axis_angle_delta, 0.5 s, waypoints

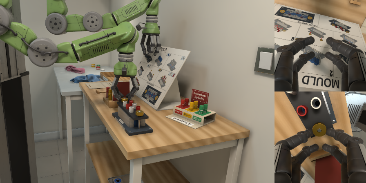R 448 -12 76, -1 1 -100, -99 -14 1, 22, tips 19 -20 146, 18 18 146, -18 11 144, -18 -11 144. L 524 281 234, 0 0 -100, -65 76 0, 23, tips 18 19 147, 18 -20 146, -18 -19 146, -18 19 146. Base. Camera 601 -901 346, -11 96 -26, 99 12 4

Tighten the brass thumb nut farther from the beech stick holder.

right position: 0.0 0.0 -0.1; rotation: -0.90 0.37 -0.23 0.1; gripper: 3.7; thumb: 0.0 -0.8 0.0; index: 0.0 0.7 0.1; middle: 0.0 1.5 0.2; ring: 0.0 -1.5 0.3
left position: 0.0 0.0 0.0; gripper: 2.3; thumb: 0.0 -0.1 0.0; index: 0.0 0.0 0.0; middle: 0.0 0.0 0.0; ring: 0.0 0.0 0.0
base: 0.0 0.0 0.0
